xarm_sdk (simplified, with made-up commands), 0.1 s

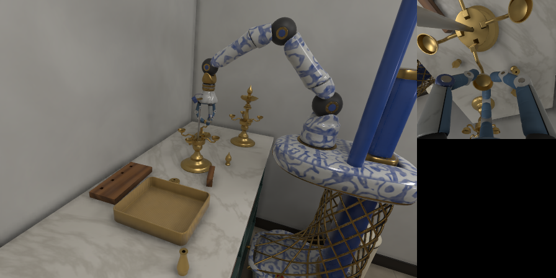R 563 31 200, 0 0 -100, 64 -77 0, 27, tips 0 -24 146, 14 8 143, -21 12 146. Base. Camera 203 1038 555, 30 -87 -39, -93 -35 7
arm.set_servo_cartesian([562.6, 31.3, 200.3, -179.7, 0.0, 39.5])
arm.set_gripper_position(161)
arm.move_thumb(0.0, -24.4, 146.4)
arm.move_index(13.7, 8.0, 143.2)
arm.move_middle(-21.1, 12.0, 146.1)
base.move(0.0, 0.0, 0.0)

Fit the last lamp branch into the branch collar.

arm.set_servo_cartesian([562.8, 31.0, 200.5, -179.7, -0.1, 39.4])
arm.set_gripper_position(72)
arm.move_thumb(0.0, -10.4, 140.5)
arm.move_index(8.8, 4.1, 140.4)
arm.move_middle(-8.5, -2.5, 138.9)
base.move(0.0, -0.1, 0.0)
